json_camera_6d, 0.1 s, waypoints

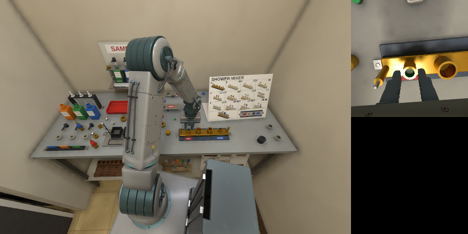R 81 67 821, -1 66 75, 100 -1 2, 27. Base. Head -77 49. Camera 736, 0 -66 -75
{"arm": {"position": [0.081, 0.067, 0.821], "rotation": [-0.025, -0.750, 0.660, 1.000, -0.015, 0.021], "gripper": 0.027}, "base": [0.000, 0.000, 0.000], "head": [-1.351, 0.850]}

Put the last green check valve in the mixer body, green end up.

{"arm": {"position": [0.072, 0.037, 0.806], "rotation": [-0.034, -0.750, 0.660, 0.999, -0.023, 0.025], "gripper": 0.038}, "base": [0.001, 0.000, -0.001], "head": [-1.338, 0.850]}
